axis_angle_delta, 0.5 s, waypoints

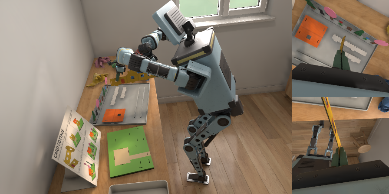R 370 -78 219, -32 -20 -93, 53 -85 0, 1. L 641 83 203, 30 17 -94, 50 -86 1, 2. Base. Camera -99 1396 1036, 30 -77 -57, -95 -30 -10

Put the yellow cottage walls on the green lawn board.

right position: 0.0 0.1 0.0; rotation: -0.02 -0.01 -1.00 2.8; gripper: 0.0
left position: -1.2 1.8 0.0; rotation: 0.00 0.00 1.00 8.9; gripper: 0.0
base: 0.0 0.0 0.0
